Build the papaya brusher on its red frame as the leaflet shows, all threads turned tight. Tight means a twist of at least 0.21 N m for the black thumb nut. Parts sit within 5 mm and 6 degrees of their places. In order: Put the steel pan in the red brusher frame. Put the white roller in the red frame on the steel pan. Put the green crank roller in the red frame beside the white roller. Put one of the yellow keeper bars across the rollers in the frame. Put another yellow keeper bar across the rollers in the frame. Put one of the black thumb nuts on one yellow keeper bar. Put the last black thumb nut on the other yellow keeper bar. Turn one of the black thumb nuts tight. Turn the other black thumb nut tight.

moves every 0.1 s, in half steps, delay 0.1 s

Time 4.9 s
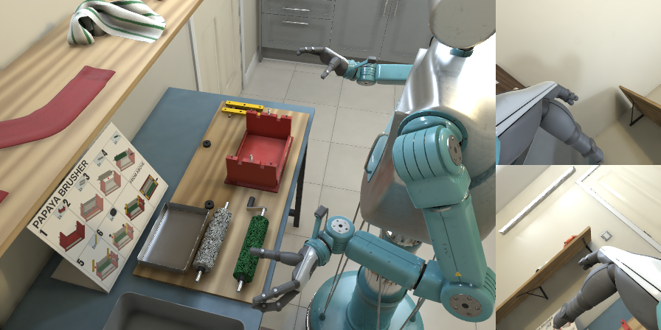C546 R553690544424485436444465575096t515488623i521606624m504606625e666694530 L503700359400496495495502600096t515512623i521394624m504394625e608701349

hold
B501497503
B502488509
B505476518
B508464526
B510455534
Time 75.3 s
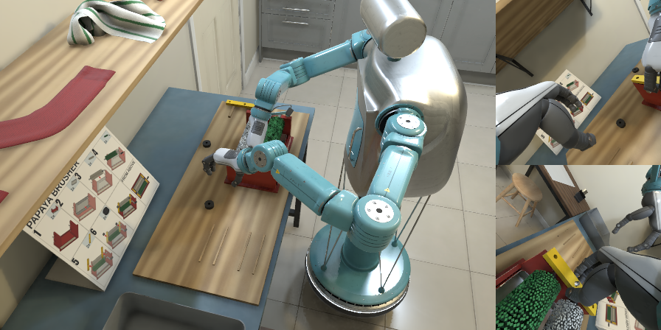C546 R501743490475597507475500403017t517529624i522561625m505561625e543718573 L481719448477597513583526451059t515490624i521417625m504416625e564684378

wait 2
Rt501515496i499490497m500495498
R500500500t500505499i500497499m500498499
Rt500499500i500501500m500501500
R500496500t500499500i500501500
R500474500t500499500i500502500m500502500
R501452504t500498500i500502500m500502500
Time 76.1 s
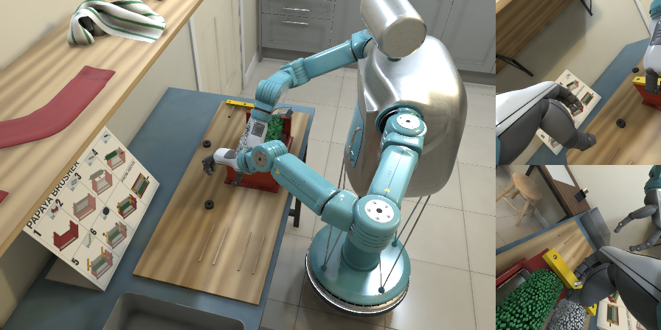C546 R501743490475597507475500403020t516527624i522563626m505562626e543718573 L481719448478597513583526451059t515490624i521417625m504416625e564684378

R498444526t500495500i500507500m500507500
R497452553t499493500i500508500m500509500
R495476583t499496500e508488569
R494500603i499503500
R494510613501502497500
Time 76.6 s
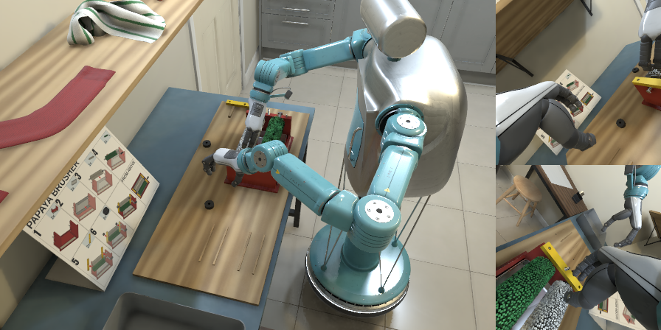C546 R500733503475597507475500403035t516521624i522571626m505572625e542713581 L481719447477597513583526451059t515490624i521417625m504416625e564683378

R494512613
R494510613
R494510613m499500500
R494512613
R494512613500502500500
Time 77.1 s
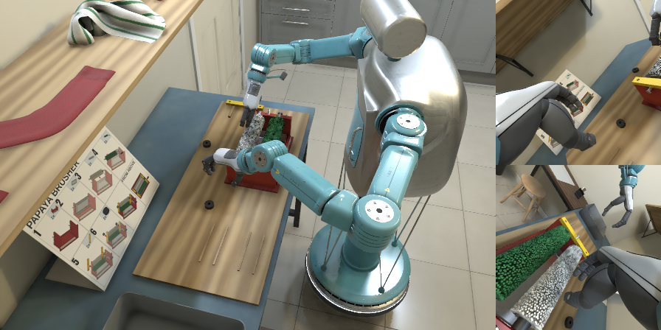C546 R499736533476597507475500403035t515521624i521571626m504572625e553715604 L481719448477597513583526451059t515490624i521417625m504416625e564683378

R494512613
R494510613
R492510614
R494512613
R494514613502502499500
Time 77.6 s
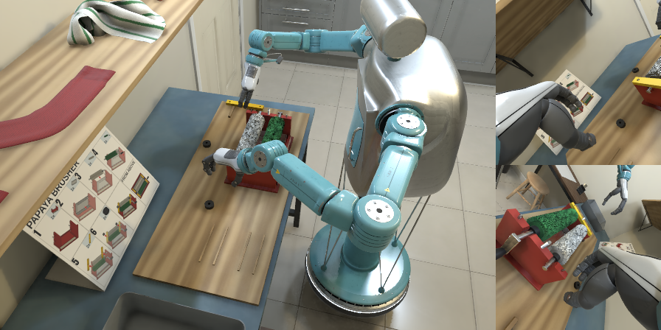C546 R497739564476597506474500403035t515521624i521571626m504572625e567713621 L481719447477597513583526451059t515490624i521417625m504416625e564683378

R493518611
R493536604
R495556593500502500500
R497574574
R497582553
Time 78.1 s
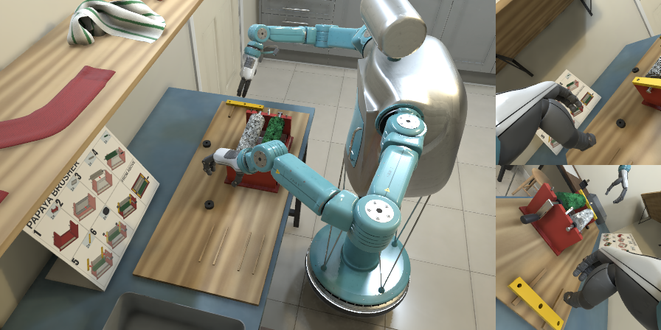C546 R496748591476597507473500404035t515521624i521571626m504572625e578712628 L481719448477597513583526451059t515490624i521417625m504416625e564683378

R498568533
R501544519
R500520507
hold
R500500500
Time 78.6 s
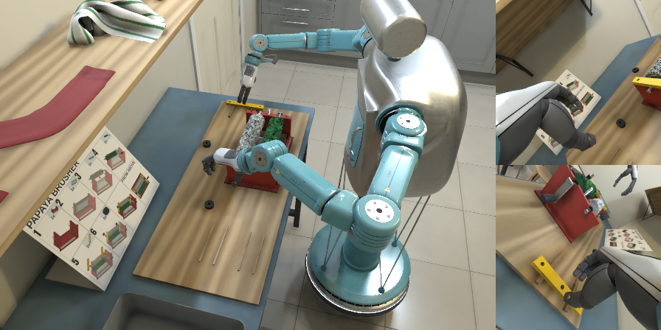C546 R496761598476597507473500404035t515521624i521571626m504572625e580716627 L481719448477597513583526451059t515490624i521417625m504416625e564683378

hold
R500500500
hold
R500502500
R499514503499502498500
R501528504
R501536504500502500500
R502538503
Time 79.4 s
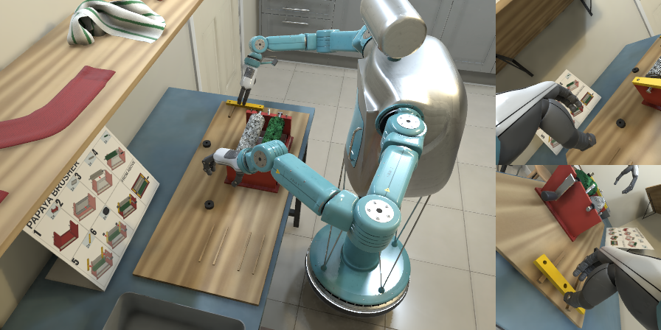C546 R496764598477597507472500404035t515521624i521571626m504572625e580717627 L481719448477597513583526451059t515490624i521417625m504416625e564683378

R501530502500502500500
R500520500
R500512500
hold
hold
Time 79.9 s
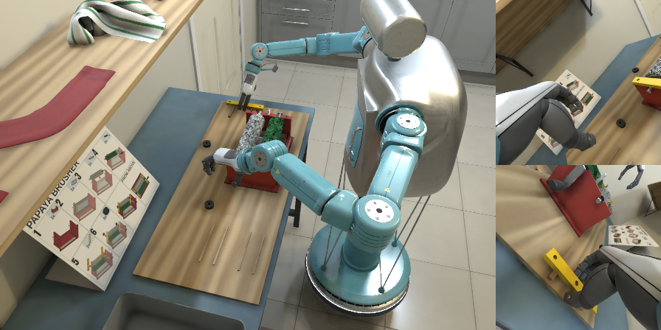C546 R496771599477597507470500404035t515521624i521571626m504572625e581720626 L481719448477597513583526451059t515490624i521417625m504416625e564683378

hold
Rt500505500i500494500m500495500
hold
Rt500505500i500494500m500494500
Rt500504500i500494500m500494500
Rt499504500i500494500m500494500
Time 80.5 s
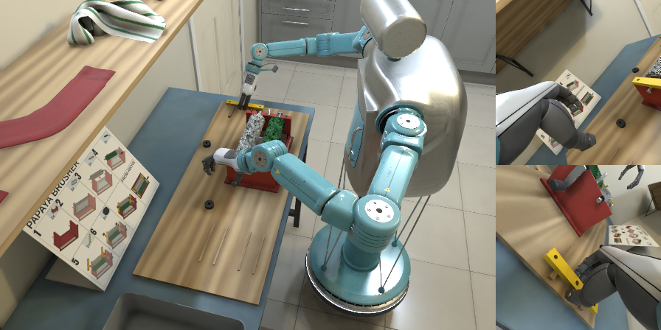C546 R496771599477597507471500404025t516526624i521565626m504566626e581720626 L481719448477597513583526451059t515490624i521417625m504416625e564683378

Rt499504500i500494500m500494500
Rt499500500i500499500m500494500
Rt500505499i500496499m500498499
Rt501513496i500491497m501497498
Rt502522493i499487495m501495497
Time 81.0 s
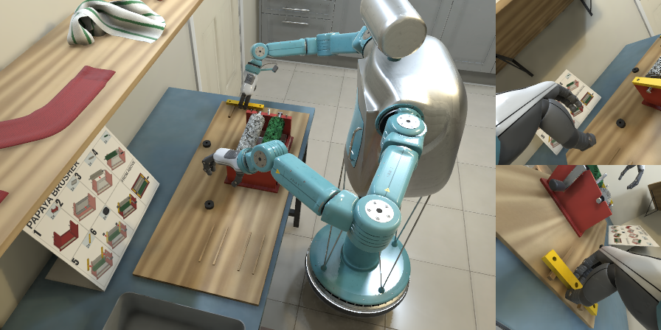C546 R496771599477597507470500404019t515527625i521561626m504561626e581720626 L481719447477597513583526451059t515490624i521417625m504416625e564683378

R500486500t502522493i499486495m501494497e499488506
R499464498t502522493i499485495m500492497e498480511
R501434497
R504410492
R508398480
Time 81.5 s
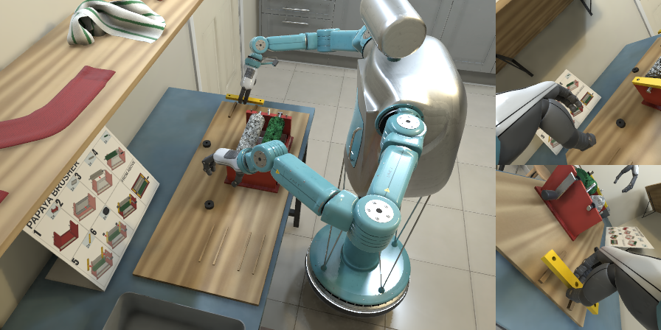C546 R496761598477597507470500404017t515529624i521560626m504561625e581716628 L481719448478597513583526451059t515490624i521417625m504416625e564684378

R515398468
R525414447500498500500
R535442426
R542464409
R545478402499498498500
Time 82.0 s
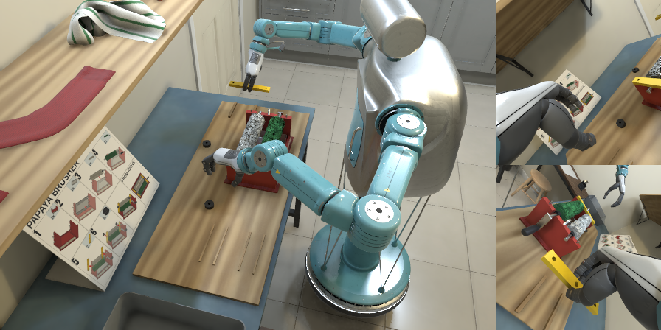C546 R502740584477597508471501404017t515529624i521560626m504561625e581710631 L481719448477597513583526451059t515490624i521417625m504416625e564684378

R546484399
R546486399
R545484405
R542486412
R534492432497498499500
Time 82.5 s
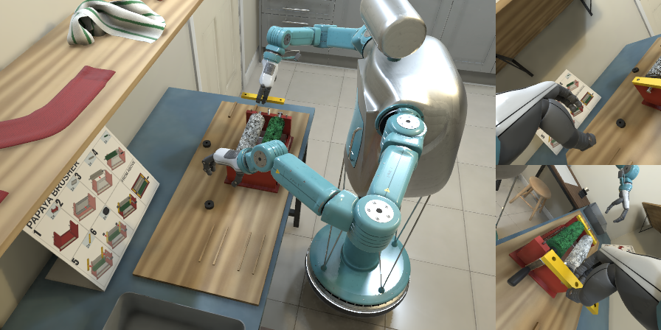C546 R514735558477597507472501404017t515529624i521560626m504561625e577712628 L481719447478597513583526451059t515490624i521417625m504416625e564684378

R520502458
R508506480
R504504492
hold
hold
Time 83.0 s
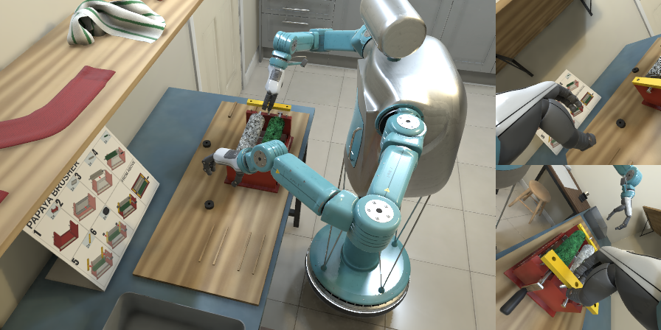C546 R518735550477597506473500404017t515529624i521560626m504561625e573714624 L481719448477597513583526451059t515490624i521417625m504416625e564684378

hold
Rt503522493m500493497
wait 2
R499508498499502498500
R498514497499504496500
R498518497
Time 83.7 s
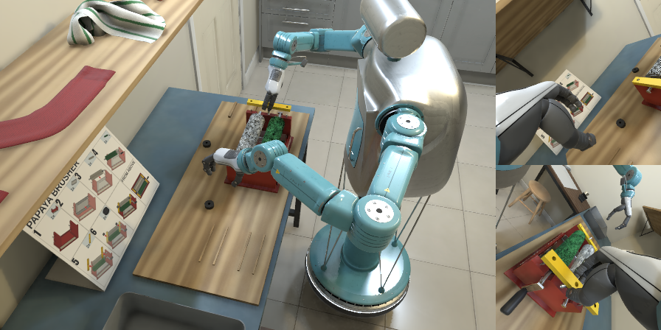C546 R518736550478597506472499404017t515529624i521560626m504561625e573714624 L481719447477597513583526451059t515490624i521417625m504416625e564684378

R500520500
R500522500e511502505
R500524500
R500522500
R500520500
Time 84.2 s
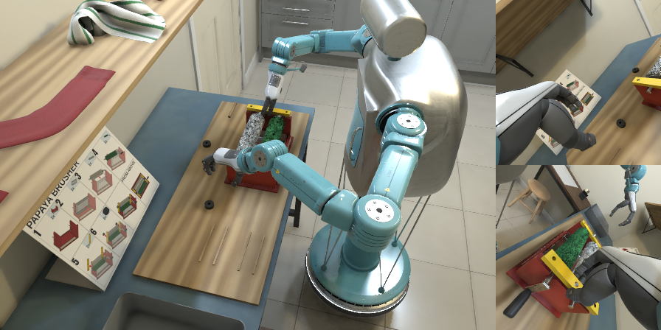C546 R518742549479598506471500404017t515529624i521560626m504561625e574716624 L481718448477597513583526451059t515490624i521417625m504416625e564683378

hold
hold
R498502501
hold
Rt502517495i499489496m501496498
R498502501500500500500t501506499i500496499m500498500
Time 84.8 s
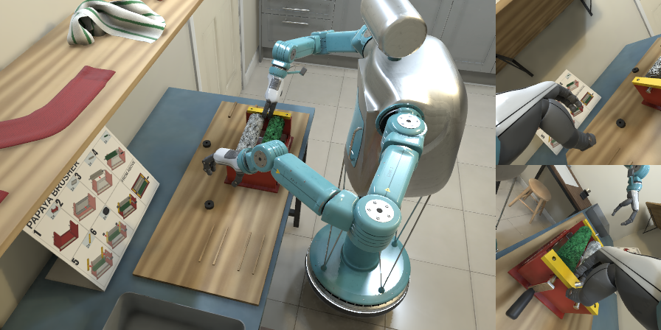C546 R518744549479598506471500404016t515529624i521560626m504560625e575717624 L482719447477597513583526451059t515490624i521417625m504416625e564683378

Rt500499500i500501500m500501500
R498500501t500499500i500501500
R498496501t500499500i500502500m500502500
R498478501t500498500i500502500m500503500
R494458499500502500500t500495500i500507500m500507500
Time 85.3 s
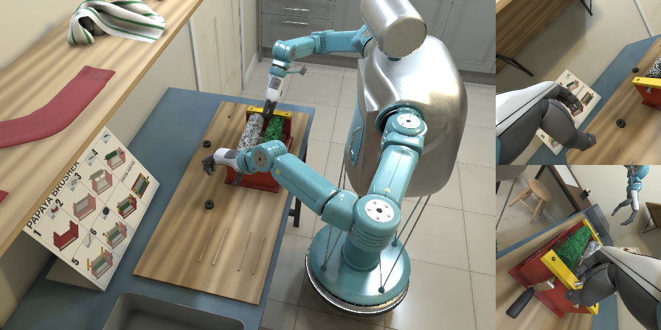C546 R518743550479598506471500404021t515526625i521562626m504562625e575717624 L481719448477597513583526451059t515490624i521417625m504416625e564683378

R478446496499510498500t500490499i500513499m500512499
R456452491497522495500t500491500i500513499m500512500
R429478488494536494500t500495499
R409504487493546493500t500499500i500503500
R398516484493550493500
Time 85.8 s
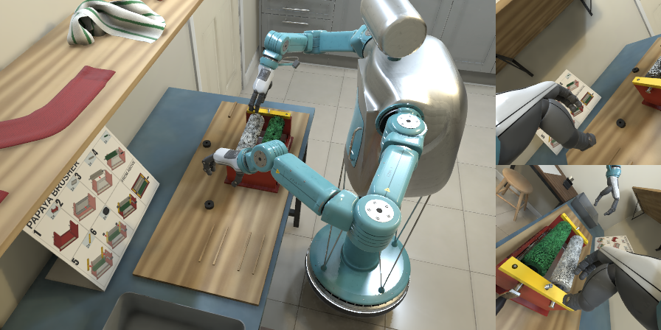C546 R507734548484598506453498412044t515517624i521576625m504576625e567714620 L481719447477597513583526451059t515490624i521417625m504416625e564683378

R395518484493552493500
R393518485493552493500
R393520485493552493500
R395524484493552493500
R399534486494552494500
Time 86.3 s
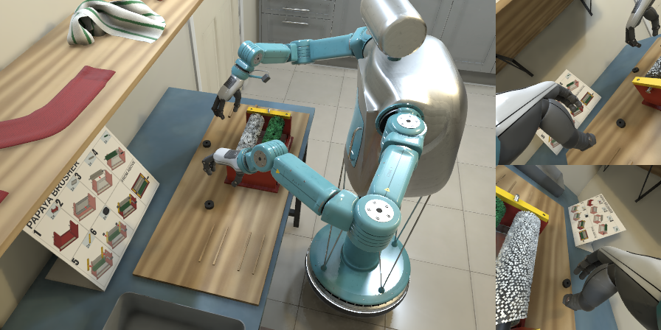C546 R479739544495600504418499443044t515517624i521576625m504576625e553715603 L481719448477597513583526451059t515490624i521417625m504416625e564683378

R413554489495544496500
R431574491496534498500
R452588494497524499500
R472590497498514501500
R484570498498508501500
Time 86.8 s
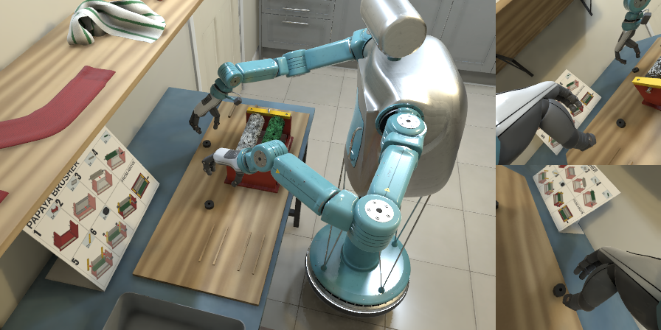C546 R461756541501600501404501473044t515517624i521576625m504576625e545716586 L481719447477597513583526451059t515490624i521417625m504416625e564683378

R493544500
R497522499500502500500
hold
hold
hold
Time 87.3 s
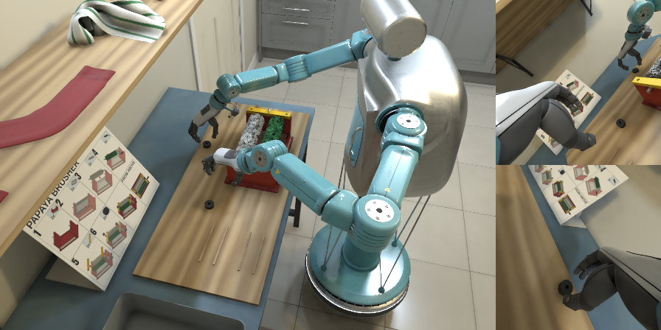C546 R459764541501600500403501475044t515517624i521576625m504576625e546720582 L481719448477597513583526451059t515490624i521417625m504416625e564683378

hold
hold
R502500484
R504500466501500502500
R506500452
